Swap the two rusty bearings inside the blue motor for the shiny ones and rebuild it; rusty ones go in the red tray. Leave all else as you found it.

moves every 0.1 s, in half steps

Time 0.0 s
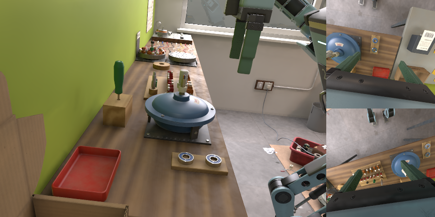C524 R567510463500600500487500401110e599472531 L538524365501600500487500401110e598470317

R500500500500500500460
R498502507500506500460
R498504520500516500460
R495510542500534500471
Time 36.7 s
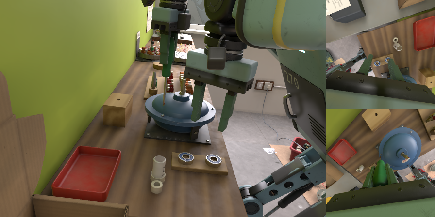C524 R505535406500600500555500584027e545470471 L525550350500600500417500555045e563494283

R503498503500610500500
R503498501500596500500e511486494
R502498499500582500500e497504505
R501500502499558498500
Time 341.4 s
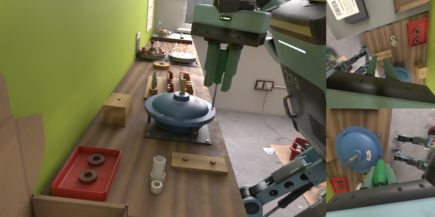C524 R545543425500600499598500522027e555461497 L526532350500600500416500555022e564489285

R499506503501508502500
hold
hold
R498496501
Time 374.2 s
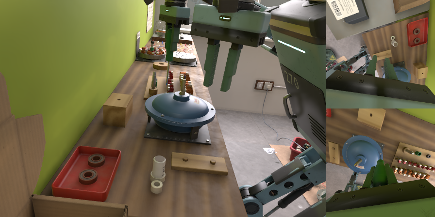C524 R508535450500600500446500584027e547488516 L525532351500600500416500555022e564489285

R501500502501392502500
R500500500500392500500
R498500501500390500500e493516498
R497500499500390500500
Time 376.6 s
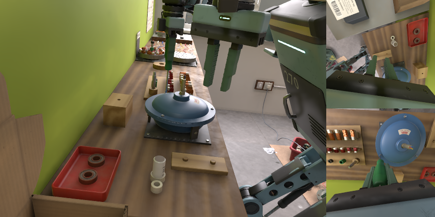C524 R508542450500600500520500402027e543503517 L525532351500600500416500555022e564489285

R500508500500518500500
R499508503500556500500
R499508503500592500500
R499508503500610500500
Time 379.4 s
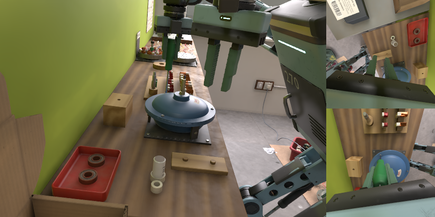C524 R508542449500600499598500520027e548485516 L526532351500600500416500555022e564489285

R500486500503492501500
R500478500503456501500
R502478499500416500500
R502482499500394500500
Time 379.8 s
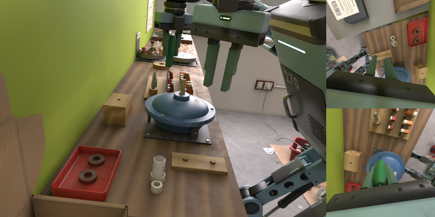C524 R509539449500600500587500550027e548486516 L526532351500600500416500555022e564489285

R501482502500390500500e499506503
R499482503500392500500
R500484500501392502500
R501492502501392502500
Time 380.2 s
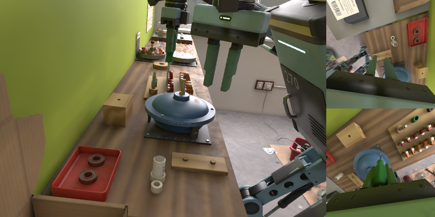C524 R509535450500600500523500597027e547488516 L526532351500600500416500555022e564489285

R501498502500392500500
R499500503500390500500e496512501
R498500501500390500500
R498498501500392500500
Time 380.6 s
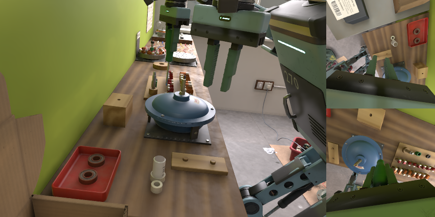C524 R508535450500600500454500589027e546491517 L525532351500600500416500555022e564489285

R500500500500390500500
R499500503500390500500
R498500501500390500500e496514501
R498500501500390500500
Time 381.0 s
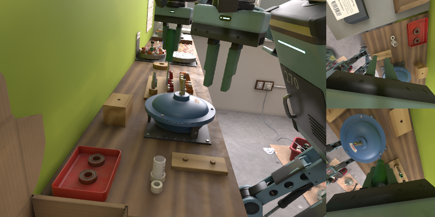C524 R508535450500600500402500518027e545495517 L525532351500600500416500555022e564489285

R497500499500392500500
R497500499498390501500
R499500498500390500500e497508499
R500500500500390500500
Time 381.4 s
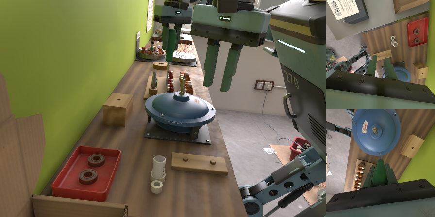C524 R508535450500600500419500441027e544498516 L525532351500600500416500555022e564489285

R499500498500392500500e497506497
R499500498500392500500e502492499
R499500498500394500500
R499498498498406501500e500500500
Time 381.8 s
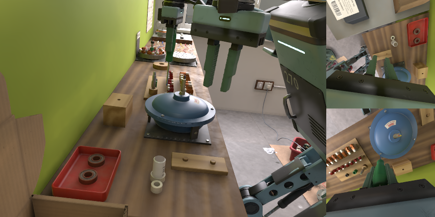C524 R508535450500600500486500401027e543498516 L526532351500600500416500555022e564489285

R499500498498422501500
R500500500501448502500
R500500500500472500500
R500498500500486500500
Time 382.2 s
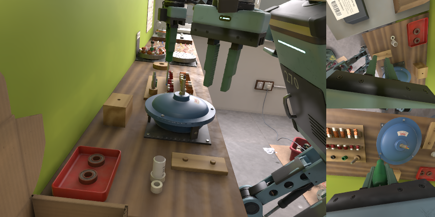C524 R508535450500600500527500404027e543499516 L525532351500600500416500555022e564489285

R500500500
hold
hold
R500526500500508500500
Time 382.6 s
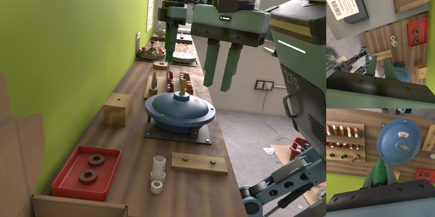C524 R507535450500600500528500404027e543499516 L526532351500600500416500555022e564489285

R502548499500512500500
R500542500500510500500
R500522500
R500510500500506500500
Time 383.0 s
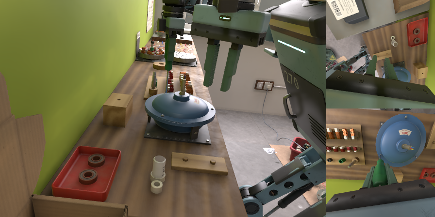C524 R508542450500600500523500403027e543503517 L525532351500600500416500555022e564489285

R500508500500518500500
R501508502500556500500
R501508502499592498500e505488503
R499508503499610498500
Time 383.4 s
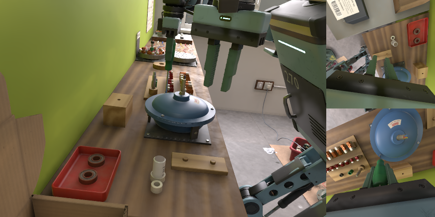C524 R508542450499600500485500401027e543501517 L526532351500600500416500555022e564489285

R501508502499616498500
R501508502500616500500
R503508501500616500500
R502508499499618498500e506486504
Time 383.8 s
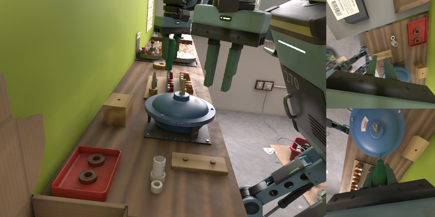C524 R508542450499600500416500446027e544499517 L526532351500600500416500555022e564489285

R500508500499618498500
R502508499499616498500
R502508499500616500500
R502508499500616500500e504486501
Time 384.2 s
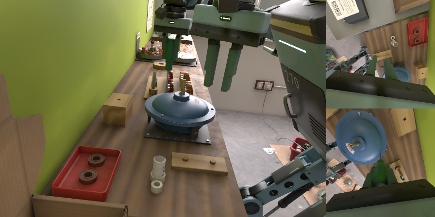C524 R509542450500600500407500538027e545496517 L526532351500600500416500555022e564488285

R499508498500616500500e504486499
R499508498500618500500e504486499
R499508498500618500500e504486499
R499508498500616500500e504486499
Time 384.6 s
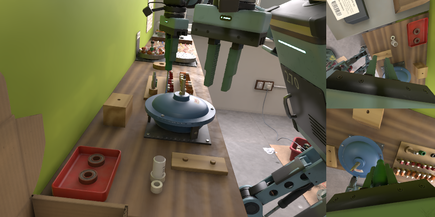C524 R509542450500600500468500595027e546493517 L526531351500600500416500555022e564489285

R497508499500616500500e504488501
R498508501500616500500e507484502
R498508501501618502500e506482498
R498508501501616502500e505482496
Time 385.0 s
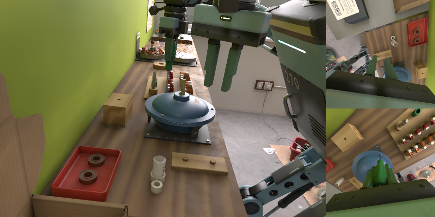C524 R509543449500600500551500586027e547489517 L526532350500600500416500555022e564489285

R498508501502616499500e505482496
R496508501502616499500e504482494
R498508501502608499500e504482494
R499508503502568499500
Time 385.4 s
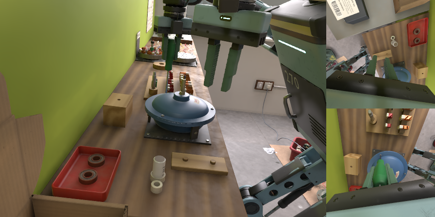C524 R508543449500600499597500525027e548485516 L526532350500600500416500555022e564489285

R499508503503526501500
hold
hold
R499496503
R499486503502494499500
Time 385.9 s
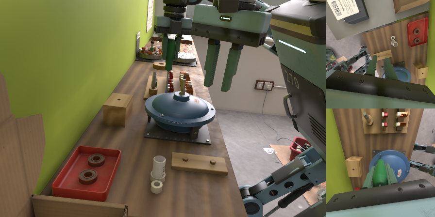C524 R508542449500600499598500520027e548484516 L526532350500600500416500555022e564489285

R501478502500456500500
R502480499500414500500
R502482499501394502500
R500482500501390502500
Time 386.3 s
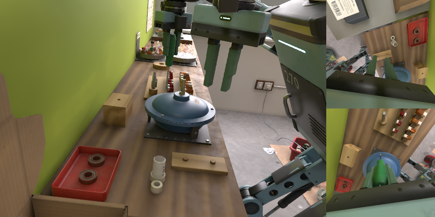C524 R509539450500600500581500558027e548486516 L526532351500600500416500555022e564489285

R500482500500390500500e498506501
R501484502500392500500
R501490502500392500500
R501496502500390500500
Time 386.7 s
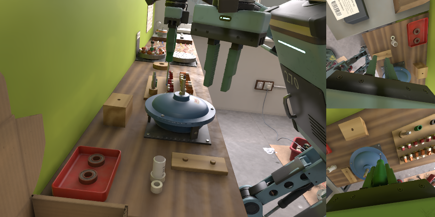C524 R509535450500600500514500599027e547488516 L526532351500600500416500555022e564489285

R501500502500390500500
R500500500500390500500e496512501
R498500501500390500500
R498500501498392501500
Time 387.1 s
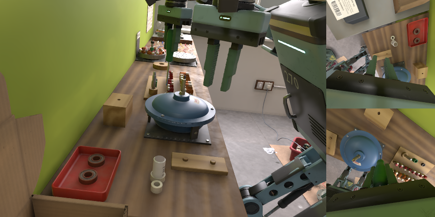C524 R509535450500600501437499578027e546491516 L525532351500600500416500555022e564489285

R499500503498392501500
R499500503500390500500
R498500501500390500500e495512497
R497500499500390500500
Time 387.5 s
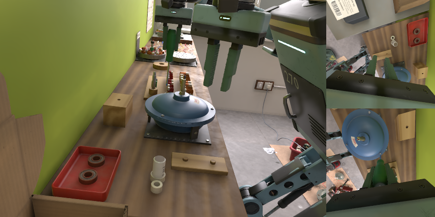C524 R508535450500600500400500498027e545496517 L525532351500600500416500555022e564489285

R497500499500392500500
R499500498500390500500
R499500498500390500500e497506497
R499500498500390500500
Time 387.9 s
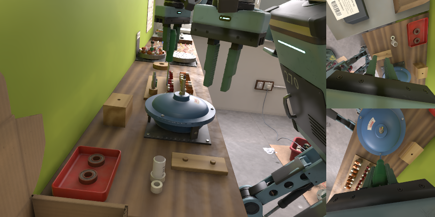C524 R508535450500600500432500426027e544498516 L525532351500600500416500555022e564489285

R499500498500392500500e502492499
R499500498500392500500
R499498498498406501500e500500500
R499500498498424501500
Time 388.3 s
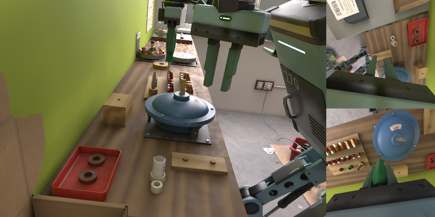C524 R508535450500600500502500400027e543498516 L526532351500600500416500555022e564489285

R500500500500448500500
R500500500500470500500
R500500500500486500500
R500500500
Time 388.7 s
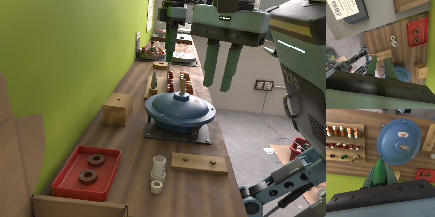C524 R508535450500600500529500404027e543499516 L525532351500600500416500555022e564489285

hold
hold
R500524500500510500500
R501546502500518500500
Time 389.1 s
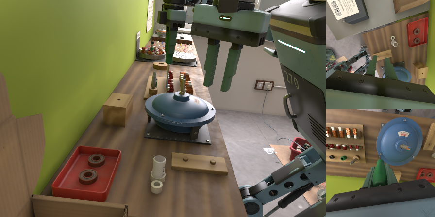C524 R508539450500600500524500403027e543500516 L526532350500600500416500555022e564489285

R501542502500514500500
R500524500
R502510499500506500500
R500508500500518500500
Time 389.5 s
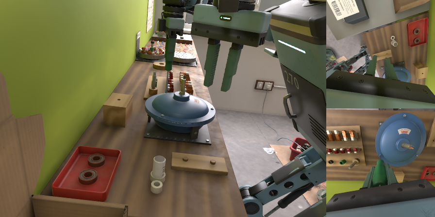C524 R508543450500600500519500402027e543503517 L526532351500600500416500555022e564489285

R501508502500556500500e504492501
R501508502500596500500e506484504
R501508502499614498500
R501508502499618498500
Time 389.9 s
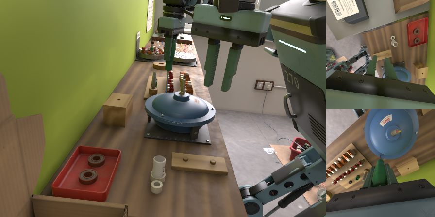C524 R508543450500600500451500413027e544500517 L526532351500600500416500555022e564489285

R501508502499618498500
R501508502500618500500e505486503
R503508501500618500500
R502508499500620500500
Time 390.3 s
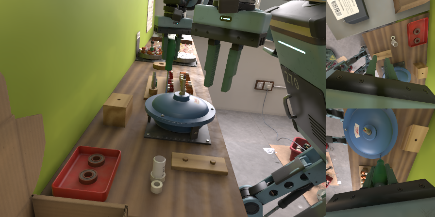C524 R508543450500600500404499471027e545497518 L526532350500600500416500555022e564489285

R500508500499618498500
R500508500499618498500e504484499
R500508500500620500500
R501508497502620499500
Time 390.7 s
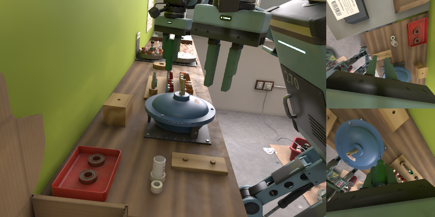C524 R509543450500600500422500563027e546494518 L526532351500600500416500555022e564489285

R499508498502618499500
R499508498500620500500e504486499
R500508500500620500500e506480498
R497508499500620500500
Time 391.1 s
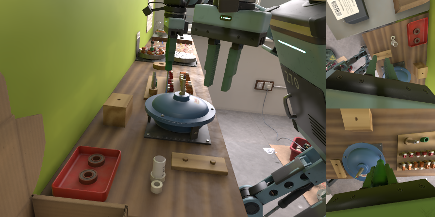C524 R509543450500600500498500600027e546491517 L526532351500600500416500555022e564489285

R497508499500620500500
R497508499500612500500
R498508501500572500500
R498508501500530500500
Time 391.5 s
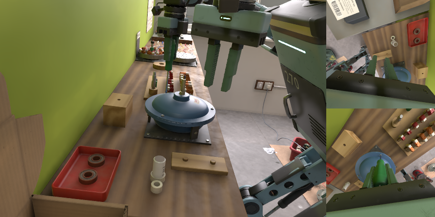C524 R509543449500600500556500583027e547488516 L526532351500600500416500555022e564489285

hold
hold
R498498501 L496504499500510500523
R498488501 L492512501500524500500
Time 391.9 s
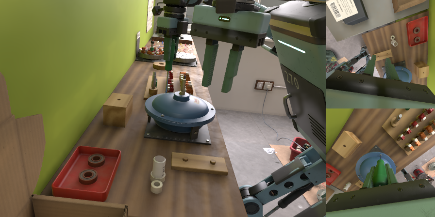C524 R509543449500600500557500582027e547488516 L525532350500600500419500559035e564489285

R498476501501496502500 L487522500500542500500
R496466499501484502500 L483528499498560501500
R488464496501462502500e499482485 L481534500499572503500
R476472491502440499500 L477540501501580502500
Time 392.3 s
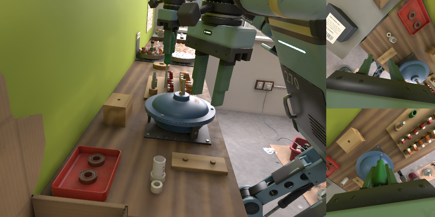C524 R507537449500600500545500589027e547486515 L522538351500600500447500585045e561493285

R462480487502420499500 L475542500500584500500
R454492484500408500500 L475542500498584501500e487514504
R447498482498402501500 L475542500499584503500
R444498477499400503500 L477540499499584503500
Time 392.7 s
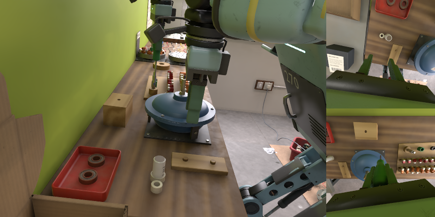C524 R496534446500600500473500596027e543488508 L516548351500600500515500599045e558497286

R439502470501400502500 L477540499500584500500
R435500463501402502500 L477538499500582500500
R432500460501408502500 L477538499498578501500e487514506
R432500460501412502500 L479536501499574503500e491508505
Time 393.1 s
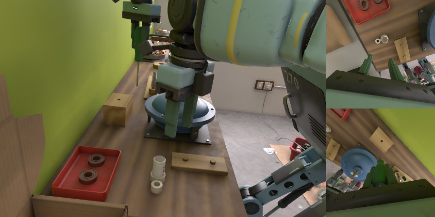C524 R482534438500600500417500556027e536492494 L511556351500600500568500574045e555501287

R436502460501418502500 L479536501501576502500
R444504464501428502500 L477538499500580500500
R459504474501448502500 L477540499498580501500
R476506485500468500500 L479542501499576503500
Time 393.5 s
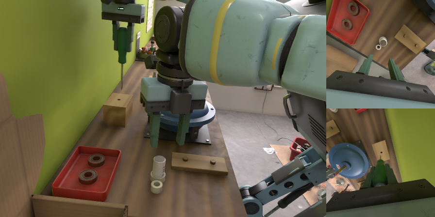C524 R472535431500600500401500514027e534495476 L506565351500600500597500524045e553505289

R490506495500486500500 L484536501501560502500
R497504499 L487530500500542500500
L494522500500524500500
L498514501e497496503
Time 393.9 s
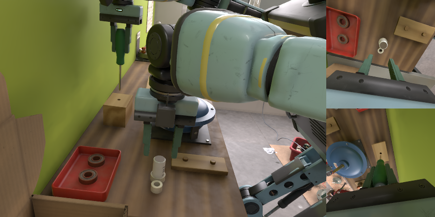C524 R471536431500600500401500510027e534496473 L504571351500600500600500497045e551508290

R500500500 L500506500e499494503
hold
hold
hold
R499504498
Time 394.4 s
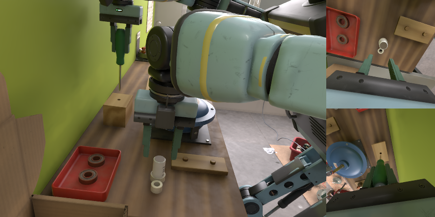C524 R471536431500600500401500510027e534496473 L504571351500600500600500497045e551508290

R499508498
R499514498
R498520501503498501500
R498526501
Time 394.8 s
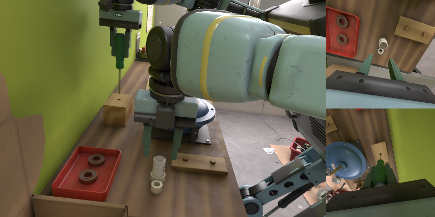C524 R471540430500600501400500509027e533497473 L504571351500600500600500497045e551508290

R499532498
R499544498
R500554500
R501556502
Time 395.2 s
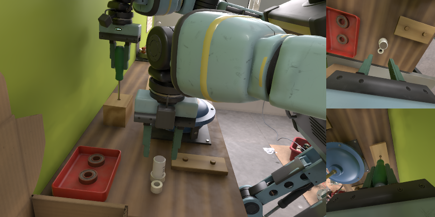C524 R471550430500600501400500509027e532502475 L504571351500600500600500497045e551508290

R501554502
R500544500
R500534500
R500520500
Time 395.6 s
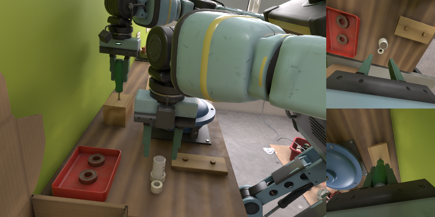C524 R471559430500600501400500509027e532507477 L504571351500600500600500497045e551508290

R500510500
hold
R500500500
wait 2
L500512500
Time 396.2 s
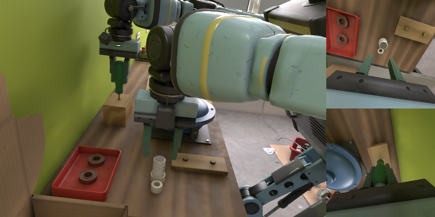C524 R470559430500600501400499509027e532507477 L504571351500600500600500497045e551508290

L500524500500502500500
L500544500
L499558498500502500500
L499566498500502500500
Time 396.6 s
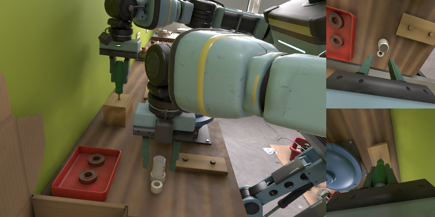C524 R471559430500600501400499509027e532507477 L504578351500600500600500496045e550511290

L500564500
L500552500
L500536500
L498520501
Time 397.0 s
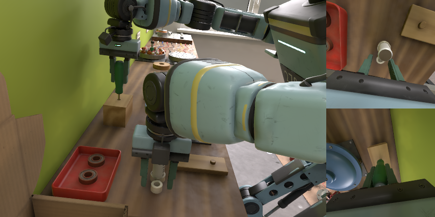C524 R470559430500600501400500509027e532507477 L504591351500600500600500496045e549516291

L500512500
hold
hold
L500500500500500500460
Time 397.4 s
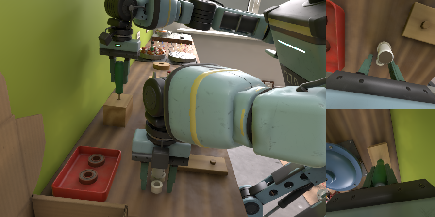C524 R471559430500600501400500509027e532507477 L504593351500600500600500496045e549517291

L500500500500500500460
L500500500500500500461
hold
hold
hold
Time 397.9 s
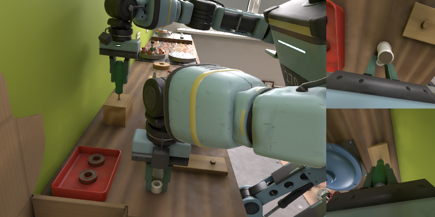C524 R471559430500600501400500509027e532507477 L504593351500600500600500496024e549517291

R500502500500500500523
hold
hold
hold
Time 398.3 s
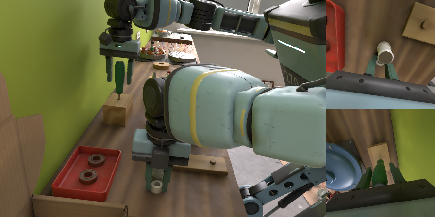C524 R470560430500600501400500509050e532508477 L504593351500600500600500496024e549517291

hold
hold
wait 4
R500492500 L500492500
R500482500 L500482500
